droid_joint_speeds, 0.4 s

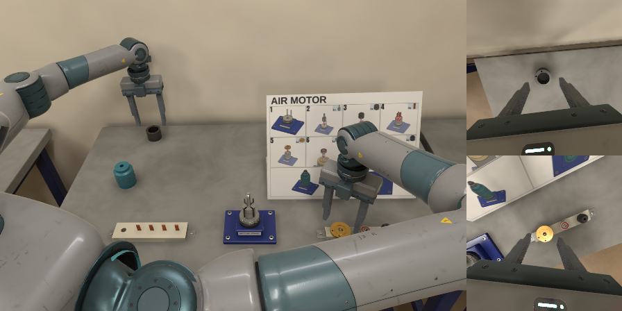R joints 108 66 -121 108 -87 74 -125, 543 -438 910, 0 0 -100, -27 -96 0, 70. L joints 88 23 -90 50 -90 88 -132, 794 243 929, -1 0 -100, 34 -94 0, 79. Torso joints 698. Base. Camera -98 -412 1654, 71 28 -65, 32 -94 -6

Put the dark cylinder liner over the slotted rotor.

[0.00, 0.00, 0.00, 0.00, 0.00, 0.00, 0.00, 0.46, -0.03, -0.01, 0.00, -0.02, -0.01, -0.03, 0.00, 0.36, 0.000, 0.000, 0.000, 0.000]
